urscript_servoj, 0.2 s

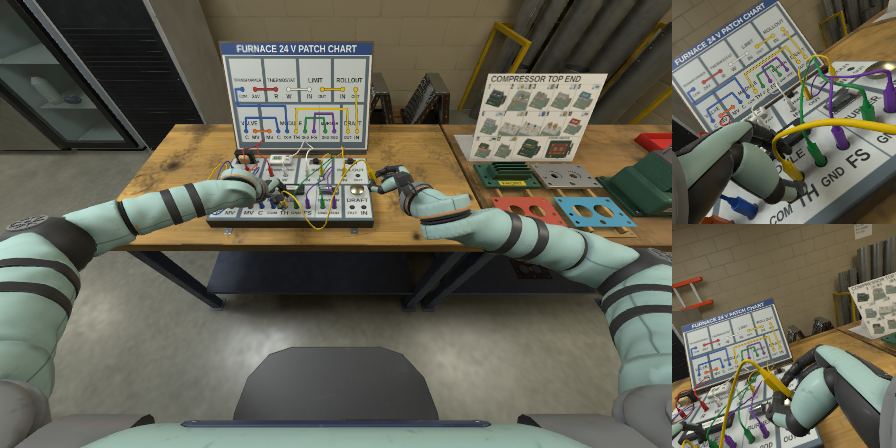R joints 48 55 -52 130 30 -76 161, 497 -80 236, 44 77 -47, 87 -50 0, 3, tips 15 27 90, 15 47 92, 5 37 53. L joints 60 52 -68 92 53 -53 88, 582 163 70, 7 -25 -97, -100 -1 -7, 35, tips 13 -15 105, 20 -63 106, 5 -64 105. Torso joints 287. Base. Head 0 49. Camera 113 0 586, 59 0 -80, 0 -100 0
servoj([0.8409, 0.9579, -0.9001, 2.2771, 0.5283, -1.3237, 2.8102]) # right
rq_move(246) # right
set_thumb([0.015, 0.027, 0.090]) # right
set_index([0.015, 0.047, 0.092]) # right
set_middle([0.005, 0.037, 0.053]) # right
servoj([1.0467, 0.9161, -1.1933, 1.6108, 0.9298, -0.9184, 1.5280]) # left
rq_move(143) # left
set_thumb([0.013, -0.015, 0.105]) # left
set_index([0.020, -0.063, 0.106]) # left
set_middle([0.005, -0.064, 0.105]) # left
set_torso([0.287])
set_base([0.000, 0.000, 0.0000])
set_head([-0.0003, 0.8513])

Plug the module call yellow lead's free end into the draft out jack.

rq_move(255) # right
set_thumb([0.015, 0.034, 0.087]) # right
set_index([0.016, 0.040, 0.087]) # right
servoj([1.0786, 0.9546, -1.1810, 1.6627, 0.9893, -0.9631, 1.5329]) # left
rq_move(134) # left
set_thumb([0.013, -0.013, 0.105]) # left
set_index([0.020, -0.065, 0.106]) # left
set_middle([0.005, -0.066, 0.105]) # left
set_head([0.0012, 0.8494])
